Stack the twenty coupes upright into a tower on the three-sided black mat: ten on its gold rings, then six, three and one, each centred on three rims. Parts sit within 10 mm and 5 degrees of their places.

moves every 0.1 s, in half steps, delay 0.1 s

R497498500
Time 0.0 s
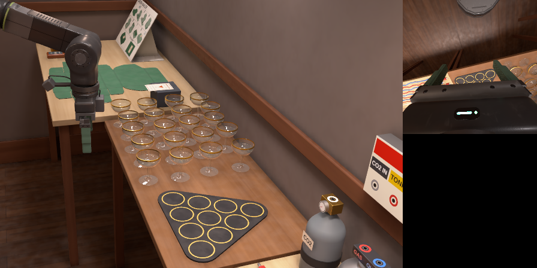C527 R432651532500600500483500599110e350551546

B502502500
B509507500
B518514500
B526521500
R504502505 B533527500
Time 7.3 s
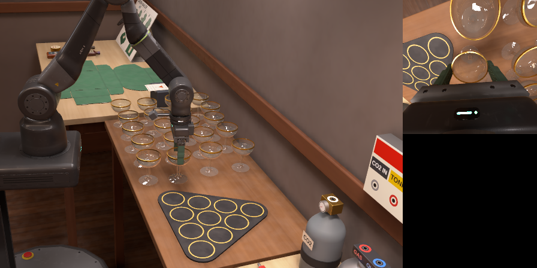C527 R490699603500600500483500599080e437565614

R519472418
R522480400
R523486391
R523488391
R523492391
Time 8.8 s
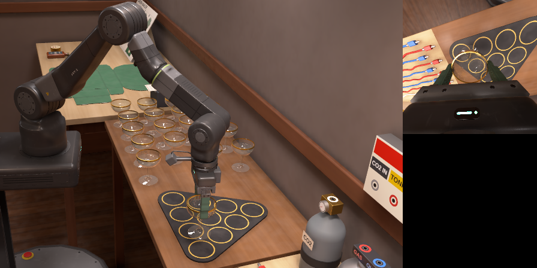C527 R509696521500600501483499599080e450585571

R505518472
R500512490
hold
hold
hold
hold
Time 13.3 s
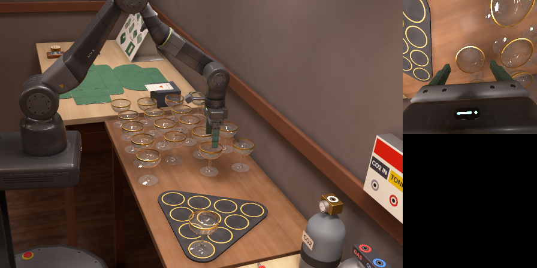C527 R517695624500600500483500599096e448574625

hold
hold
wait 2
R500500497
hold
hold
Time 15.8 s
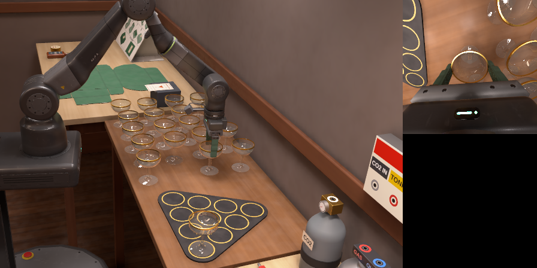C527 R517700623500600500483500599081e451577625

R502464445
R506470416500498500500
R508478398
R509486391500498500500
R507490390498498499500
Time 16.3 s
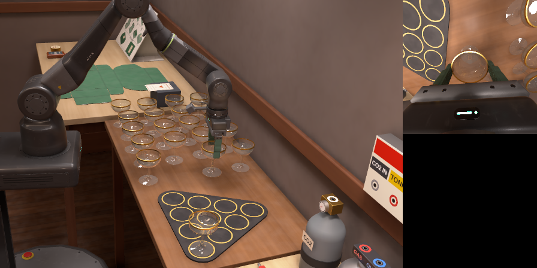C527 R519695602500600501482499598081e450575613

R507494390498498499500
R507494390
R509496391500498500500
R509496391
R509498391498498499500
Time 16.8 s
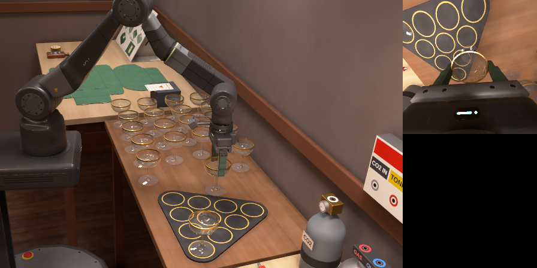C527 R522694569500600501480499598081e453578598

R509498391
R509500391498498499500
R507504393
R507510404500498500500
R505516423
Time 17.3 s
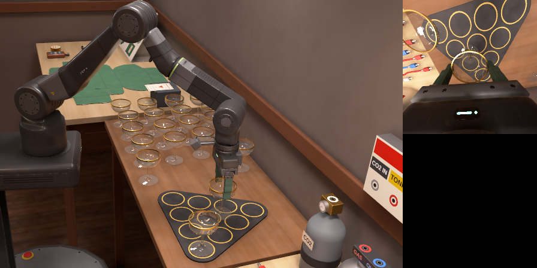C527 R524696541500600501478499598081e457586583

R504520449
R501518471
R498510489
hold
hold
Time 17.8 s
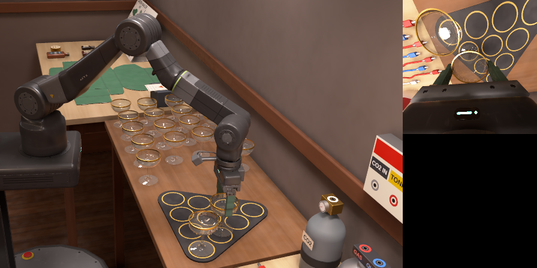C527 R525700535500600500478500598081e459591578

hold
hold
R498498503
R497496505
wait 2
R499498502
hold
R496504499
R492514494
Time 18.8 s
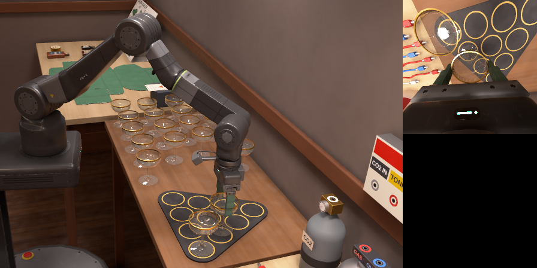C527 R525700536500600500478500598081e459590578

R491520491
R495516497
R497508500498500499515
hold
hold
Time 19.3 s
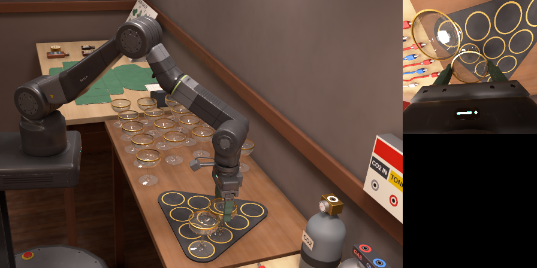C527 R524703534500600500478500598081e460592577

R497500500
hold
hold
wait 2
R499482502
R498462503
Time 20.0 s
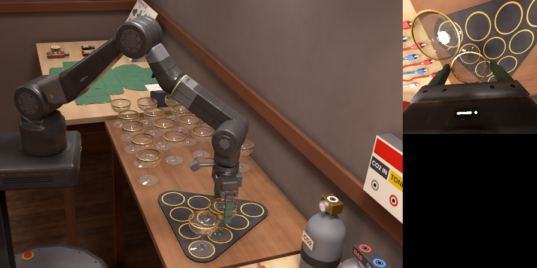C527 R523704534500600500478500598096e459591577

R489442512
R478434524
R462440544500504500500
R445456564502512501500
R433474577502520501500
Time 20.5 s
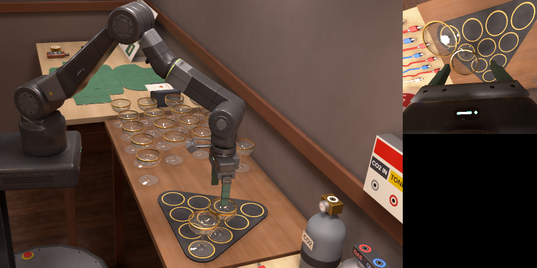C527 R516689543500600500482500598096e450578584

R429488582500526500500
R429498582500528500500
R429502582500528500500
R429502582500528500500
R428502584502528501500
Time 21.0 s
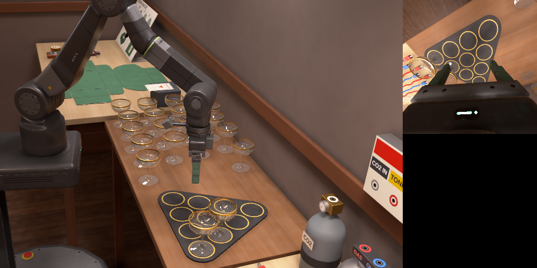C527 R500688563500600500505500600096e437565596

R428502584502528501500
R429504582500528500500
R429504582500528500500
R429506582502528501500
R429510582502528501500
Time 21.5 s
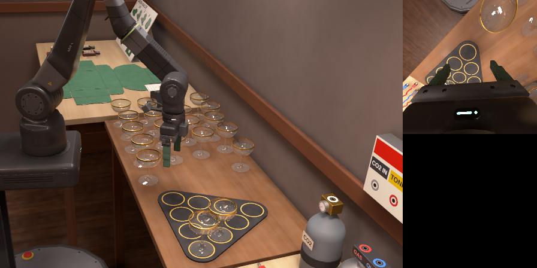C527 R481689585500600499531500595096e425558607

R432514579502528501500
R439516569500526500500
R450520557500524500500
R467524540502516501500
R482522522502510501500
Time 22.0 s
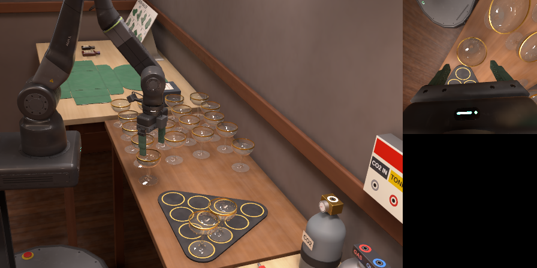C527 R465694604500600499553500585096e420555615

R493514507
R496504502
hold
hold
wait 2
R500500497
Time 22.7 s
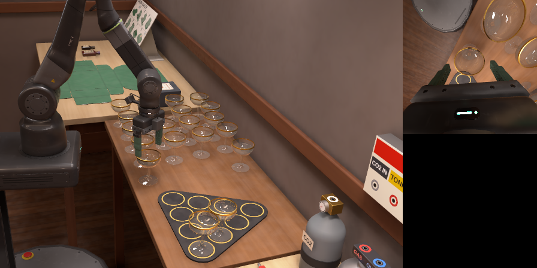C527 R465696605500600500555500584096e421556615

hold
hold
hold
R500522500
R500542500
R500542500
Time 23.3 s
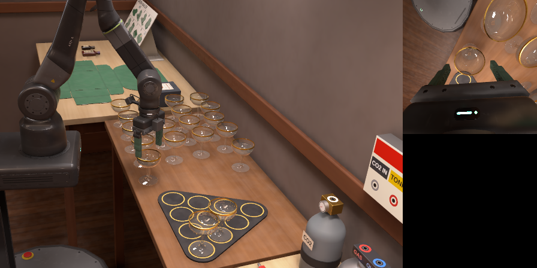C527 R465699605500600500554500584096e427559616

R498526499500502500481
R497514500
R497506500
hold
R498500499
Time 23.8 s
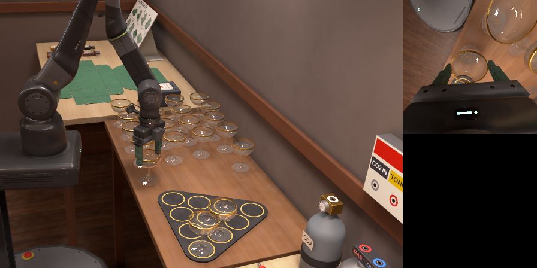C527 R465705605500600500555500583082e431561617

hold
R498500499500500500495
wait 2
R498484499498500499506
R501466496
R509458477
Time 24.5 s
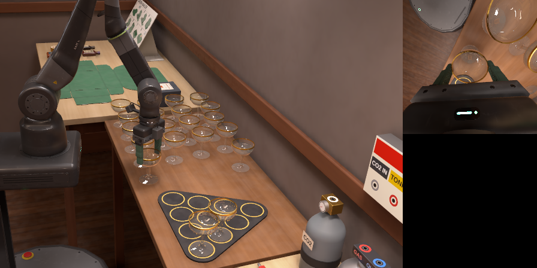C527 R465702604500600499555500583082e427559616

R521462453
R534470428
R544478411500500500500
R547486403
R548490401
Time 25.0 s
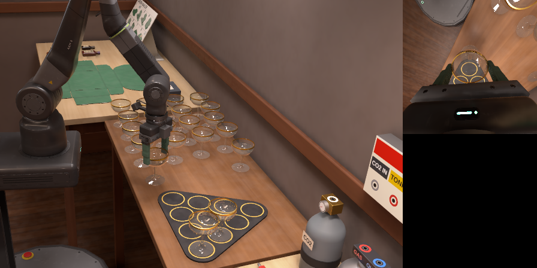C527 R474695585500600500555500583082e427559605

R547494403
R547496403
R547498403
R548502404
R551506407
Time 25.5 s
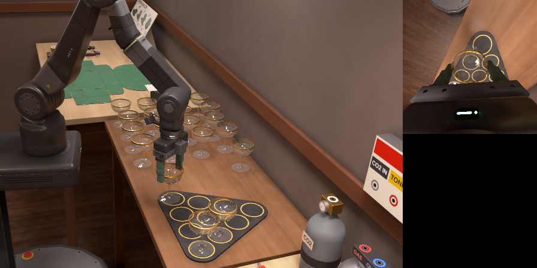C527 R489694556500600500555500583082e436565591

R554510410
R550514423
R544516438
R533514460
R522512476
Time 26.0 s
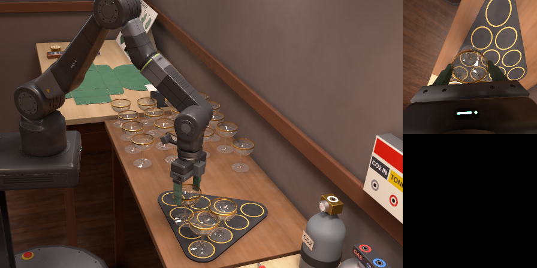C527 R500698540500600500555500583082e446576580

R510506490
hold
R499496502
hold
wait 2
R498498503
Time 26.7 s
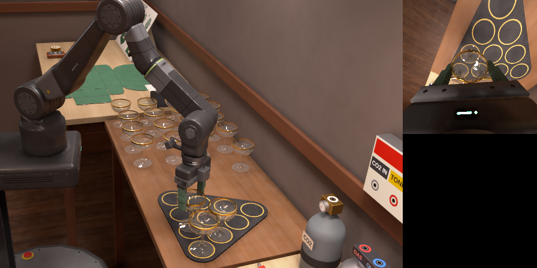C527 R501699538500600500555500583082e447577579

R498496503
R498496503
hold
hold
R501510498
R506520495
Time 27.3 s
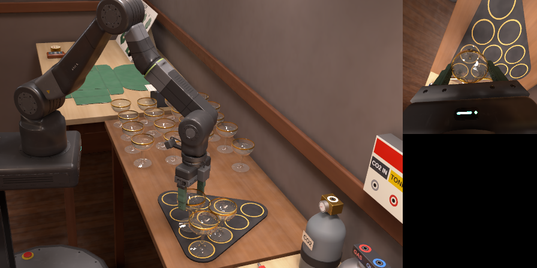C527 R502700538500600500555500583082e448578579

R505520496
R501510498500500500514
R499502502
R499500502
hold
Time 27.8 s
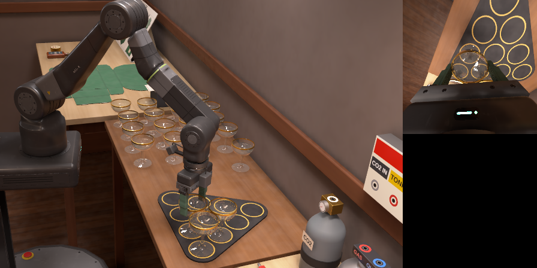C527 R503703538500600500555500583082e450580578

hold
hold
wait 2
R497482500
R498462503
R502442514
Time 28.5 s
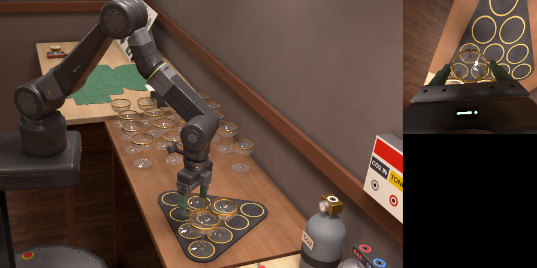C527 R503700538500600500555500583096e448578579

R509432529500498500500
R522440555500494497500
R533456578500488497500
R539474594498480496500
R543488599498472496500
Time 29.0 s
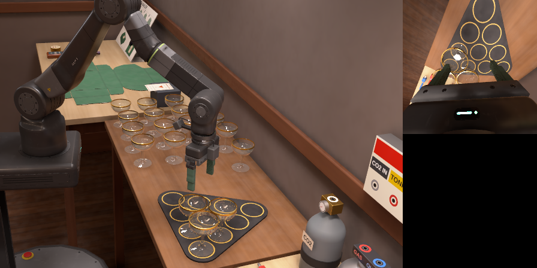C527 R510687553502600499548500588096e444572590

R542498600498470496500
R542502600499470494500
R542502600499470494500
R543502599499472494500
R544502600499472494500
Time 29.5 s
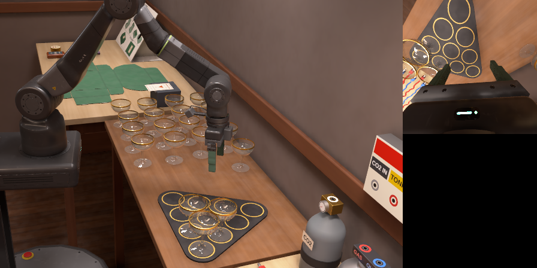C527 R522688580506600498522500598096e448573603

R544502600500470493500
R542502600500470493500
R542502600500470493500
R543504602501470496500
R544506600501472496500
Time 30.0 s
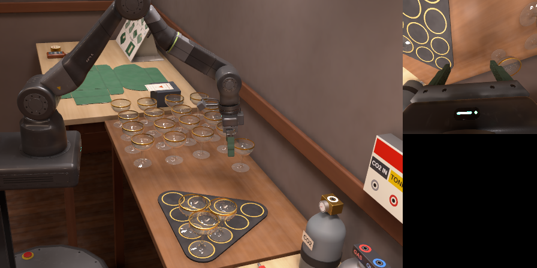C527 R534689607511599500494500600096e452577616

R543508599502472494500
R539510597502472494500
R536516587502472494500
R530522572502476494500
R518522547502482497500
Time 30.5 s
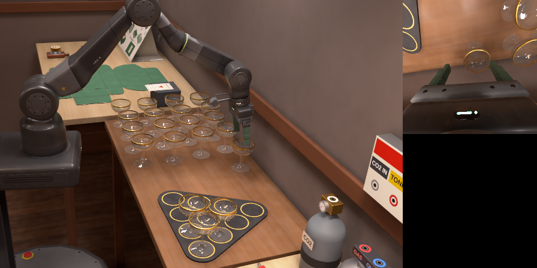C527 R545693631515599504470501595096e458584627

R510520524502488497500
R503512510
hold
hold
hold
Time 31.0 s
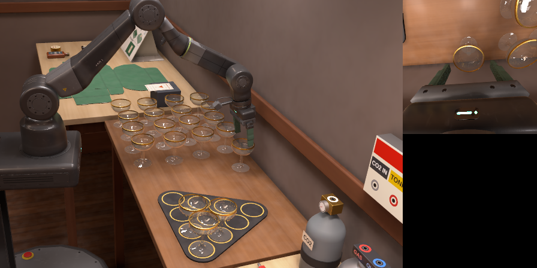C527 R546696634517598506465500594096e459587629

hold
hold
R500498497
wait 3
R498520499
R500540497
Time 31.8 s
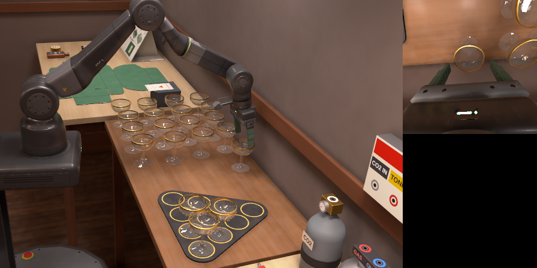C527 R547696634517598506465500594096e460587629

R500542497
R498528499500500500481
R497514500
hold
hold
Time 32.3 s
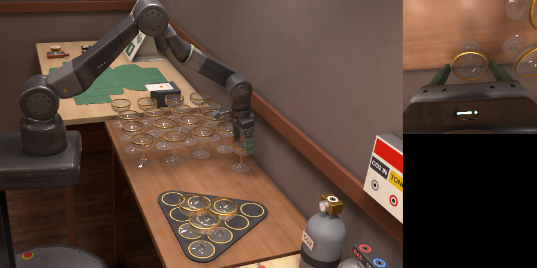C527 R547705634516598506465500594096e463591629

R498500499
hold
hold
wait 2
R498484499
R498468496
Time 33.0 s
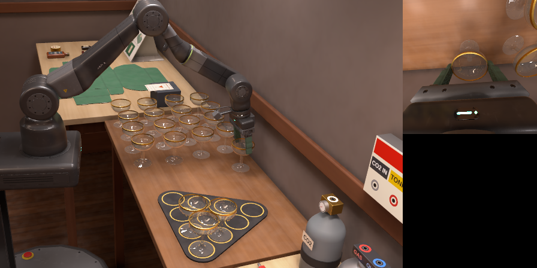C527 R547704633516599506465500594081e462590629

R491458479500494500500
R480460456500484500500
R468468431500476500500
R462476412500470500500
R459484405500468500500
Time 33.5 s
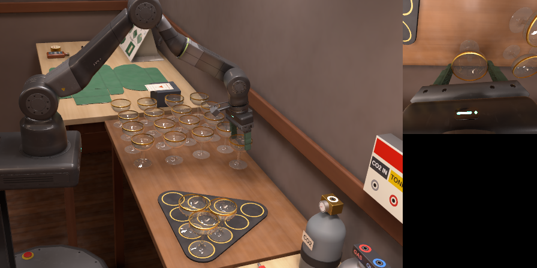C527 R541695620515598509450500587081e457582620

R459488405500468500500
R459492405500468500500
R458494404500466500500
R458496404498466499500
R458496404497466500500
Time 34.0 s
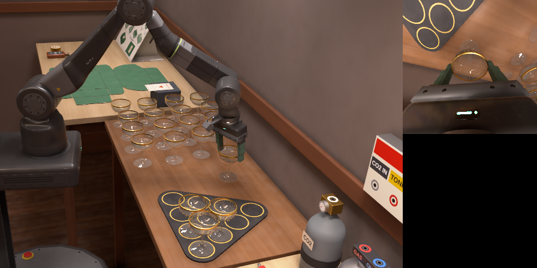C527 R530694594512598513426500567081e453577606

R459500402499466502500
R462502402500468500500
R462506405500468500500
R463508407498468499500
R468512416498468499500
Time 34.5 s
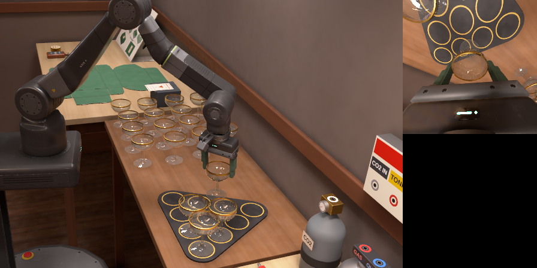C527 R520695568507598516409500542081e451578591

R476516429500472500500
R484516450499480502500
R490512469499488502500
R495504487498494499500
R497500498
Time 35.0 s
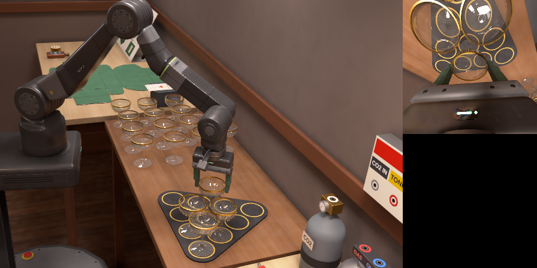C527 R516699556504598517404500526081e453581584

hold
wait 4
R498498503
hold
hold
hold
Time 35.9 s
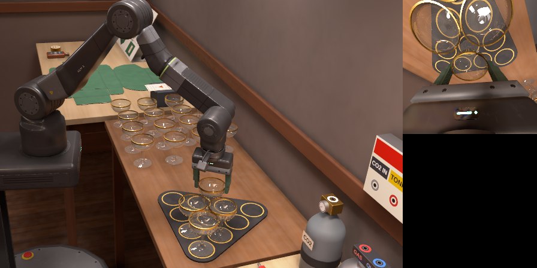C527 R516699556505599517404500526081e453581584

R496508495
R495518489
R496518492
R497512498500500500515
hold
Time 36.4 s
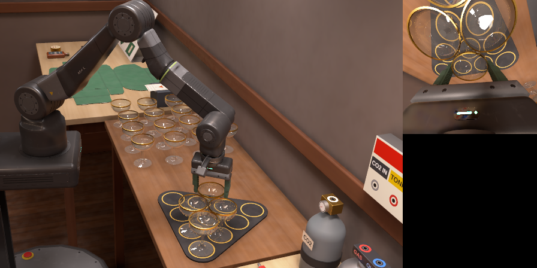C527 R516703555505598517404500526081e454583582

hold
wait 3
R499498502
hold
hold
hold
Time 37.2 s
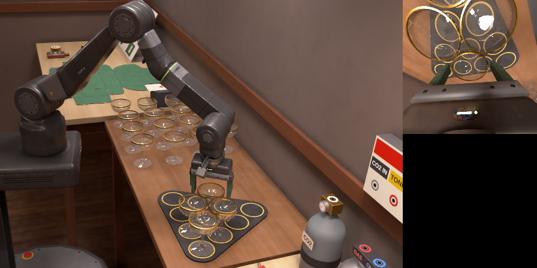C527 R516703555505598517404500526096e454583582

R497482500
R498464503
R493448517
R486446534
R476454561499504502500
R468468583497508500500
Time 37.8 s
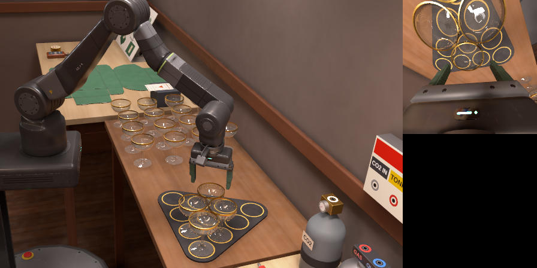C527 R514693559505599516404500527096e448575588

R465482598497512500500
R463490601496514502500
R463496601493516503500
R461498600493518503500
R461498600496518502500
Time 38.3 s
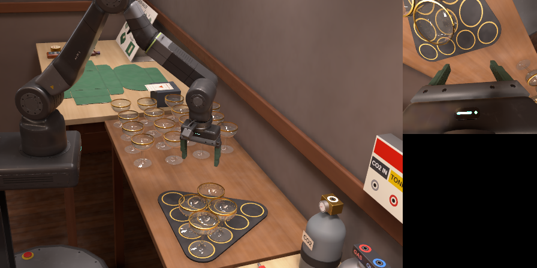C527 R505690585505599511408500539096e439566604

R462498598496516502500
R461500600495516504500
R461500600495518504500
R461502600495518504500
R462502598496518502500
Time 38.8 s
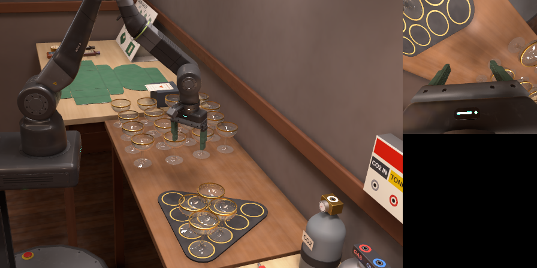C527 R496690612504600505415500553096e432561618

R462506598498516503500
R463508597497516505500
R467514585497516505500
R473518569498514503500
R480520545499510502500
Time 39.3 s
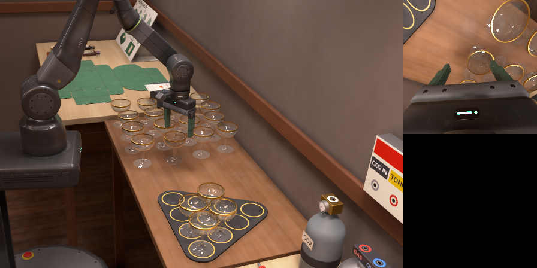C527 R487693637501600501424500565096e429562631

R487520525499506502500
R493512510
R499504502500502500500
hold
hold
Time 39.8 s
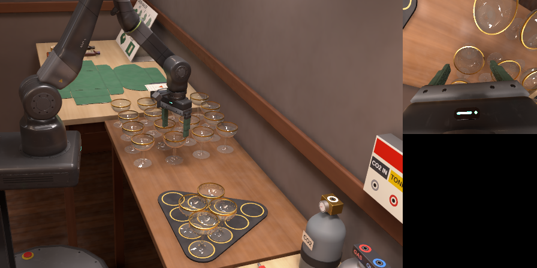C527 R485696642500600500427500569096e430563634

hold
hold
hold
R498500496
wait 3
R497520498
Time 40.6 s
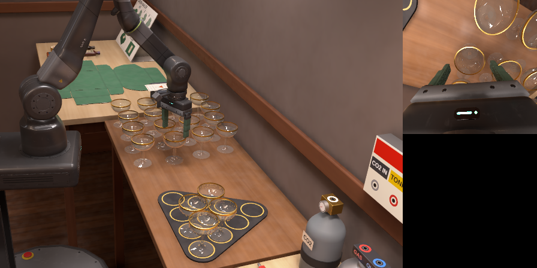C527 R485696642500600500427500569096e430563634

R496540495
R498540496
R498526499500500500481
R498514499
R498508499
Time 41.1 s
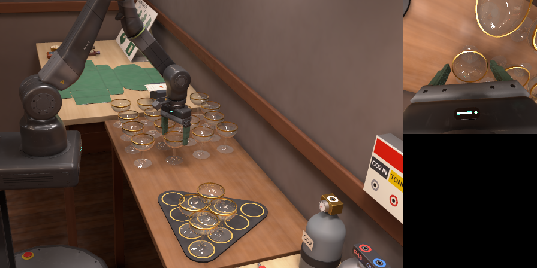C527 R485704641500600499427500569096e435567636

hold
hold
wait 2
R498482499
R501464496
R515456476500502500500
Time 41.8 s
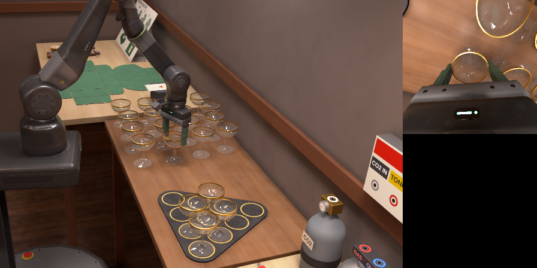C527 R485703641500600500427500569081e433566635

R532458454500504500500
R547466433500506500500
R557472420501508498500
R562478412500510500500
R562480409500510500500
